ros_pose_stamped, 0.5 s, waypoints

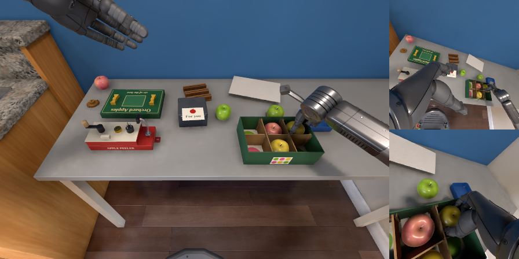R 557 -386 68, 5 6 -100, 70 -71 0, 39, tips 15 10 125, 15 84 126, 6 45 63, -10 42 56, -22 41 51. L 433 95 450, 3 -81 -59, -89 -28 35, 96, tips 15 12 123, 21 -106 124, 4 -106 125, -13 -107 122, -28 -104 102. Base. Head 0 46. Camera 96 -1 572, 66 0 -75, 0 -100 0
right_pose: {position: {x: 0.5567, y: -0.3861, z: 0.0676}, orientation: {x: -0.924, y: -0.380, z: -0.035, w: 0.016}}
right_gripper: {position: 0.0394}
right_thumb: {thumb_x: 0.0149, thumb_y: 0.0101, thumb_z: 0.1246}
right_index: {index_x: 0.0153, index_y: 0.0842, index_z: 0.1255}
right_middle: {middle_x: 0.0063, middle_y: 0.0449, middle_z: 0.0627}
right_ring: {ring_x: -0.0100, ring_y: 0.0424, ring_z: 0.0559}
right_little: {little_x: -0.0218, little_y: 0.0415, little_z: 0.0508}
left_pose: {position: {x: 0.4334, y: 0.0954, z: 0.4498}, orientation: {x: 0.762, y: -0.463, z: 0.247, w: 0.379}}
left_gripper: {position: 0.0960}
left_thumb: {thumb_x: 0.0150, thumb_y: 0.0120, thumb_z: 0.1231}
left_index: {index_x: 0.0211, index_y: -0.1057, index_z: 0.1242}
left_middle: {middle_x: 0.0040, middle_y: -0.1062, middle_z: 0.1253}
left_ring: {ring_x: -0.0126, ring_y: -0.1069, ring_z: 0.1215}
left_little: {little_x: -0.0281, little_y: -0.1044, little_z: 0.1022}
base: {forward: 0.0000, left: 0.0000, turn_left: 0.000}
head: {pan: -0.001, tilt: 0.798}

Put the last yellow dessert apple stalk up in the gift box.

right_pose: {position: {x: 0.5569, y: -0.3864, z: 0.0587}, orientation: {x: -0.925, y: -0.379, z: -0.035, w: 0.016}}
right_gripper: {position: 0.0250}
right_thumb: {thumb_x: 0.0155, thumb_y: 0.0137, thumb_z: 0.1248}
right_index: {index_x: 0.0153, index_y: 0.0802, index_z: 0.1255}
right_middle: {middle_x: 0.0063, middle_y: 0.0449, middle_z: 0.0626}
right_ring: {ring_x: -0.0100, ring_y: 0.0430, ring_z: 0.0558}
right_little: {little_x: -0.0214, little_y: 0.0415, little_z: 0.0508}
left_pose: {position: {x: 0.4334, y: 0.0958, z: 0.4497}, orientation: {x: 0.762, y: -0.463, z: 0.247, w: 0.380}}
head: {pan: -0.002, tilt: 0.799}
